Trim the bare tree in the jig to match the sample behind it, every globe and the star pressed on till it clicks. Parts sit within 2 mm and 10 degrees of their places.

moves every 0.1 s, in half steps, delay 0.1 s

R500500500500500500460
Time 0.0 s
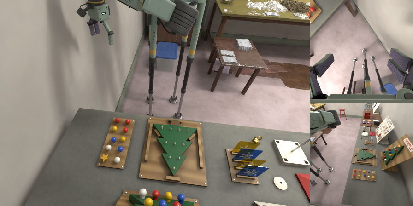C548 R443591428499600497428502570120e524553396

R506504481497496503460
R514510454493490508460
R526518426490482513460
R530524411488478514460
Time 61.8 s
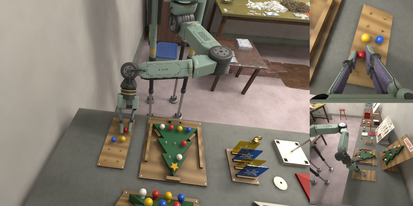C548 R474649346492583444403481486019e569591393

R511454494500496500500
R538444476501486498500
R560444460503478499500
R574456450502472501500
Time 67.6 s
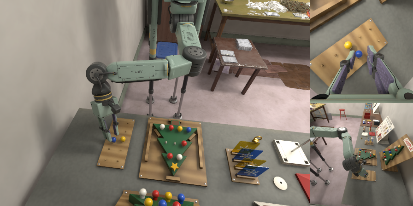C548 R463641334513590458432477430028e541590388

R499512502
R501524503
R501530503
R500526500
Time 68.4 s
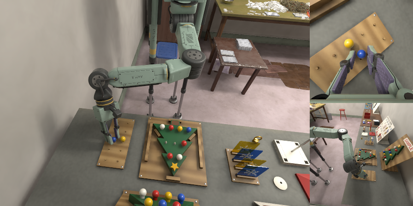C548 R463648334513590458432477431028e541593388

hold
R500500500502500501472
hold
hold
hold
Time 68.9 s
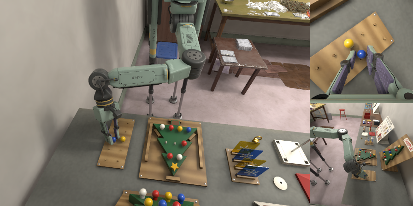C548 R463648334513590458432477430024e541593388

hold
hold
R500498500
R500482500
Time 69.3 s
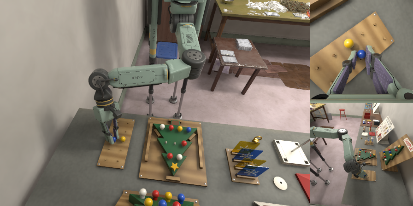C548 R463648334513590458432477430020e541593388

R504462500
R531448498
R562446497
R585452494
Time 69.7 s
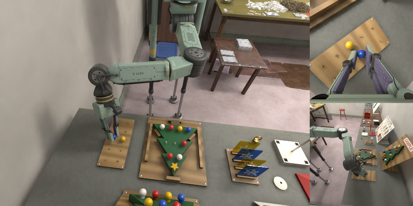C548 R465642334513590458432477431020e543590388

R594466493500500500500
R597476494
R597486494
R603492492
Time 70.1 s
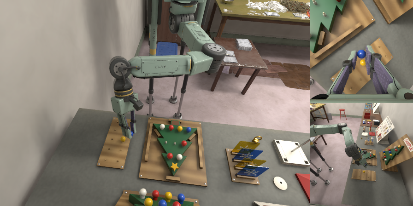C548 R484634333512590458432476431020e561586391

R603496492
R600502493
R600508493
R595514494
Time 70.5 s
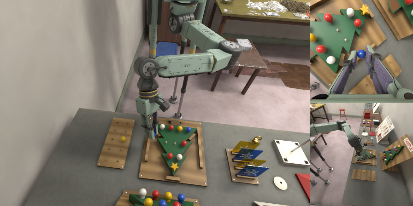C548 R506632331512590458432477431020e579587398

R587520494
R562520497
R538518496
R518510499
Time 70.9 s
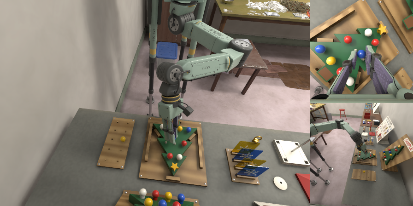C548 R524636330512590458432477431020e592589406

hold
hold
hold
R500508500
R499516502
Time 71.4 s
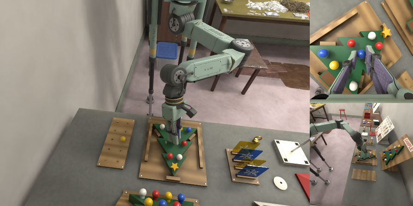C548 R526637330512590458432477431020e593590407

R499522502
R500520500
R500520500
R502520501
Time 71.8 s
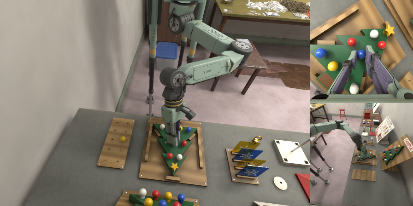C548 R526641330512590458432477431020e593592407

R500516500
R500518500502500501500
R500520500
R500516500
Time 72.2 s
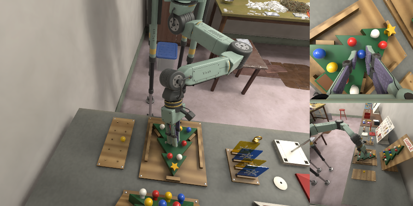C548 R526642330512589457432476431020e593592407

R500510500
R500502500
R500500500
hold
hold
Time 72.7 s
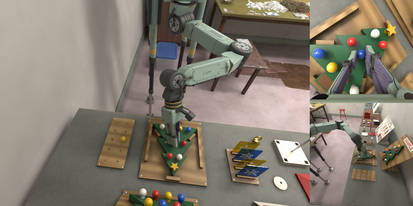C548 R526642330512590458432477431020e593592407

R500500500500500500510
R500500500500500500508
hold
hold
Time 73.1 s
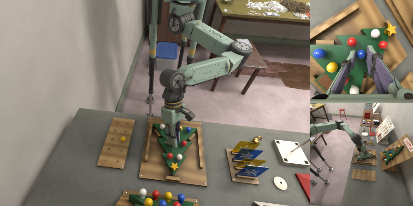C548 R526643330513590458432477431028e593592407

R500490500
R500472500
R480460502498506499500
R446460506496516498500
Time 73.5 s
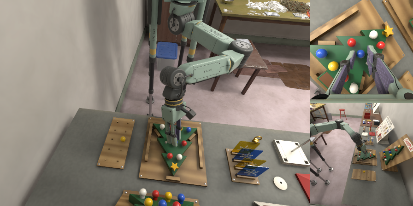C548 R526639330512590458432477431028e593591407

R416468509495526496500
R406480509494532493500
R401490509492534493500
R401500509492532493500
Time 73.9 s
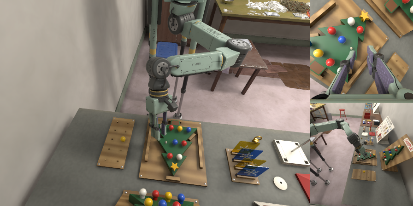C548 R508633332506588452418477447028e586587402

R401506509491534494500
R401512509491534494500
R405520511491534494500
R413528508493532495500
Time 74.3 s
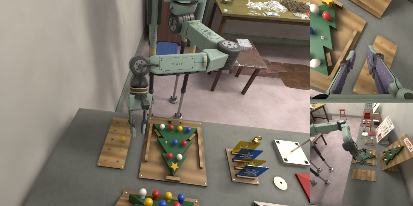C548 R487634334498585447407479470028e575586396

R432532507495524496500
R455530505497514497500
R475520503498508499500
hold
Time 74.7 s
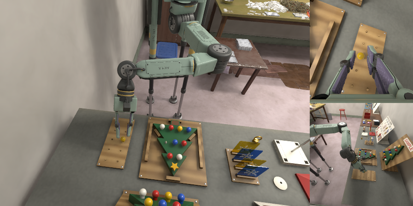C548 R474641335493583445403482485028e566588392

R500502500
hold
hold
R501512498
R501524498
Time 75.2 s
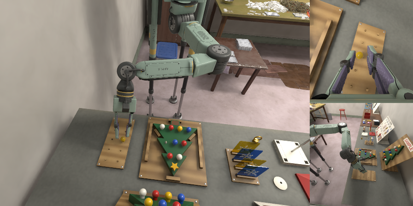C548 R473641335492583445403482486028e566589392

R501528498
R500526500
R500522500
R500516500
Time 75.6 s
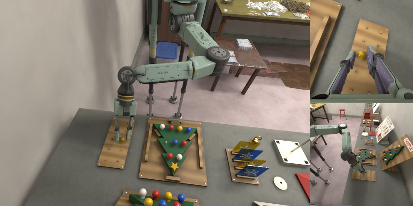C548 R473647335492583445403482486028e565592392

R500508500
hold
hold
R500500500500500500472
hold
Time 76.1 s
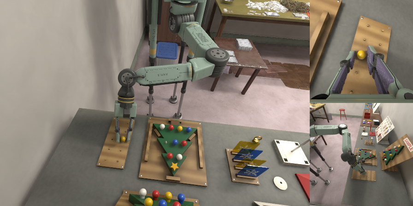C548 R473649335492583445403482486028e565593392

hold
hold
hold
hold
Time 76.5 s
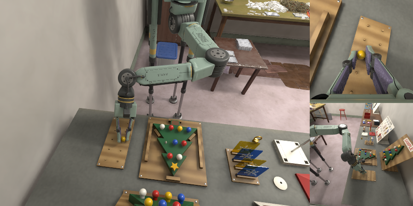C548 R473649335492583445403482486020e565593392

hold
hold
R500490500
R500470500
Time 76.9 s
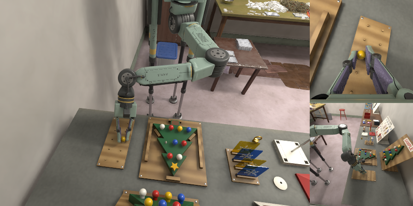C548 R473649335492583445403482486019e565593392

R518450499500492500500
R549436496500480500500
R576442494500470500500
R593456490500464500500
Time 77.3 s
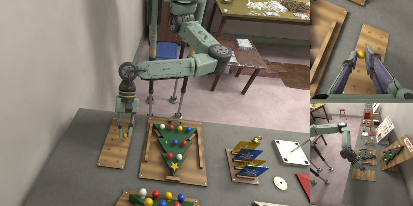C548 R478639335496583444404481480019e568588393

R599476491501462498500e540476518
R603490490501462498500
R603502490501462498500
R597512490500464500500
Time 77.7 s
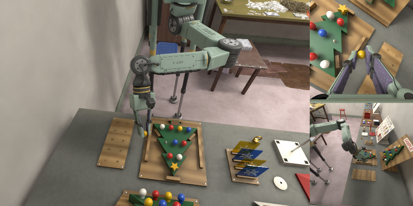C548 R499633333511583445413481455019e577584397

R581524492500470500500
R554526494500482500500
R529518497501492498500
R511508500
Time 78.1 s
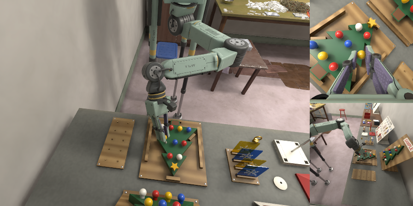C548 R516637331522583448424481438019e584586401

hold
hold
hold
R501512498
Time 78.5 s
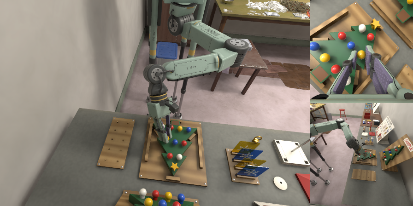C548 R517638331523583449425482437019e585586401

R499520497
R499522497
R500520500
R500520500
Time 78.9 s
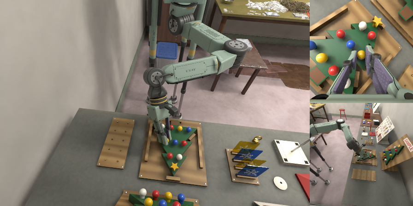C548 R517642331523583449425482437019e585588401

R500520500
R500522500
R500524500
R500522500504500502500
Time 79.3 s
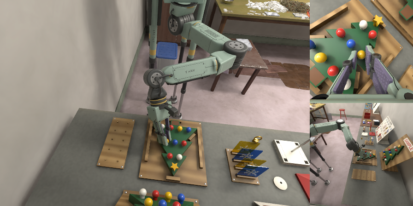C548 R517643331523582448425481437019e585589401

hold
R500514500
R500508500
R500506500
hold
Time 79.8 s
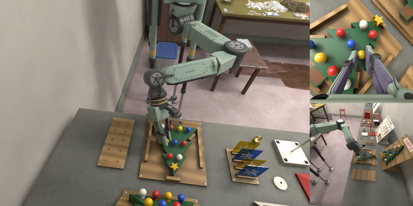C548 R517643331523582448425481437019e585589401

hold
R500500500500500500500
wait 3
R500500500500500500510
R500500500500500500508
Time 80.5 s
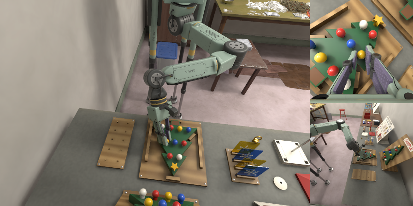C548 R517643331523582448425481437019e585589401

hold
hold
R500496500
R500482500502500501500
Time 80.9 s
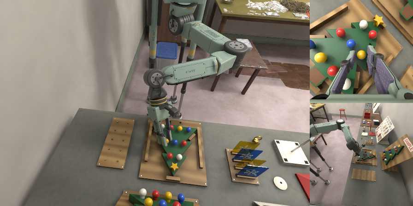C548 R517643331523582448425481437028e585589401

R500462500
R500440504
R502426512
R502418520
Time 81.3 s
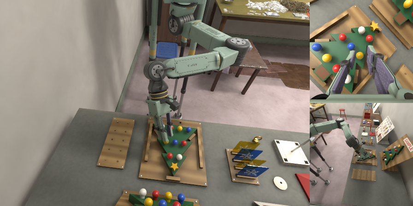C548 R517633331522583449425481437028e585585401

R505422526
R504442523
R504462517
R501484509
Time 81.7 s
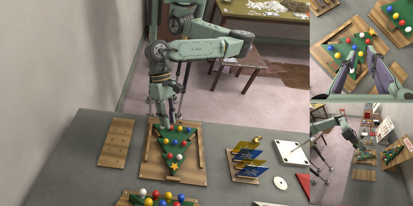C548 R518618336522583449425481437028e587577403

R499496502
hold
hold
hold
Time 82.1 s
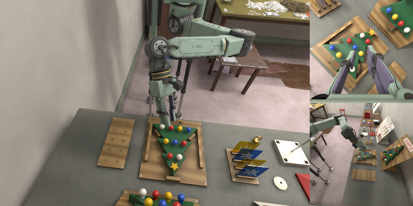C548 R518617337522583449425481437028e587576404

hold
R500498500
hold
R500498500
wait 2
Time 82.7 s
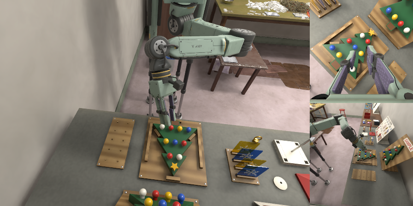C548 R518617337522583449425481437028e587576404

hold
hold
hold
hold
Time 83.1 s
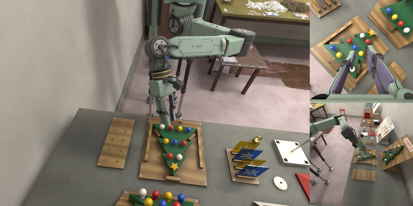C548 R518617337522583449425481437028e587576403

hold
hold
hold
hold
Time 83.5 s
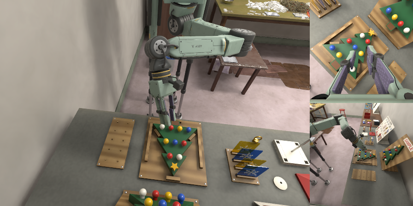C548 R518617337522583449425481437028e587576403

done
